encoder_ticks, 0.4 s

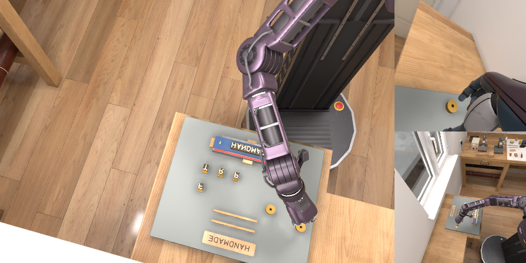R joints 23 37 -26 79 61 -56 -34, 512 -224 87, -1 0 -100, 76 66 -1, 31, tips 13 9 105, 13 69 106, 5 36 62, -8 34 56, -18 33 50. Torso joints 834. Base. Camera 661 -484 1071, -35 0 -94, 0 100 0
2305,2468,1750,2947,2748,1411,1664,31,13,9,105,13,69,106,5,36,62,-8,34,56,-18,33,50,834,0,0,2048

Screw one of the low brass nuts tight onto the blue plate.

2472,2345,1693,2581,2900,1376,1238,31,13,9,104,13,70,106,5,37,63,-8,34,55,-18,33,50,834,0,0,2048
